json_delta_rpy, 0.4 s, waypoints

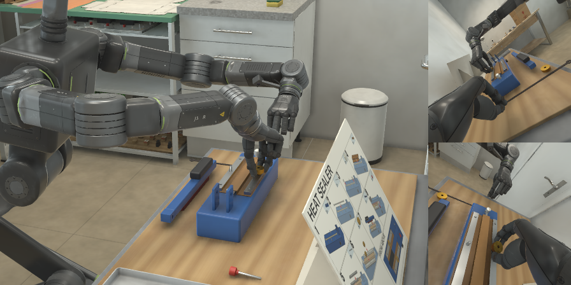R 589 -111 101, 2 2 -100, 49 87 3, 20, tips 15 28 125, 24 64 125, 6 62 126, -10 43 56, -22 42 51. L 604 119 69, -6 -37 -93, 15 91 -38, 0, tips 13 -42 124, 23 -48 125, 6 -53 125, -10 -42 60, -22 -41 54. Base. Camera 735 -1506 753, -16 91 -39, 98 17 -1

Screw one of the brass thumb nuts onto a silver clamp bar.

{"right": {"position": {"x": 0.7, "y": 2.3, "z": 3.4}, "rotation": {"roll": 6.1, "pitch": -3.2, "yaw": -0.2}, "grip": 0.27, "thumb": {"thumb_x": -0.1, "thumb_y": -2.6, "thumb_z": -0.1}, "index": {"index_x": 0.3, "index_y": 2.3, "index_z": 0.1}, "middle": {"middle_x": 0.0, "middle_y": 2.4, "middle_z": 0.4}, "ring": {"ring_x": -0.2, "ring_y": -0.6, "ring_z": 0.5}, "little": {"little_x": 0.3, "little_y": 0.1, "little_z": 0.2}}, "left": {"position": {"x": -0.3, "y": -0.1, "z": 0.2}, "thumb": {"thumb_x": 1.3, "thumb_y": -3.8, "thumb_z": -1.1}, "index": {"index_x": 0.5, "index_y": -1.3, "index_z": 0.1}, "middle": {"middle_x": -0.1, "middle_y": 0.8, "middle_z": -0.8}, "ring": {"ring_x": -0.1, "ring_y": 0.1, "ring_z": -0.8}, "little": {"little_x": 1.0, "little_y": -0.1, "little_z": -0.5}}, "base": {"forward": 0.1, "left": -0.1, "turn_left": 0.0}}
